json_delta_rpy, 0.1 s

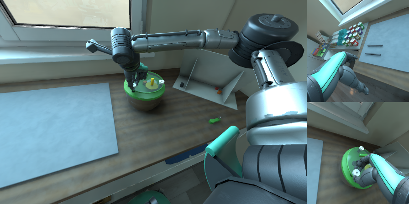R 520 -227 154, 3 -1 -100, 66 -75 3, 17, tips 14 31 124, 24 63 125, 6 63 124, -10 42 56, -22 42 51. L 388 429 212, 0 0 -100, -86 -51 0, 96, tips 15 12 123, 21 -106 124, 4 -106 125, -13 -107 122, -28 -104 102. Base. Head -35 35. Camera 161 -50 448, 54 -47 -70, -56 -82 12

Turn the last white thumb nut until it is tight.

{"right": {"rotation": {"roll": -0.1, "pitch": 0.1, "yaw": -9.5}, "grip": 0.02, "thumb": {"thumb_x": -1.9, "thumb_y": -8.3, "thumb_z": 3.0}, "index": {"index_x": 0.8, "index_y": 3.9, "index_z": 1.4}, "middle": {"middle_x": 0.0, "middle_y": 3.1, "middle_z": 1.4}}}
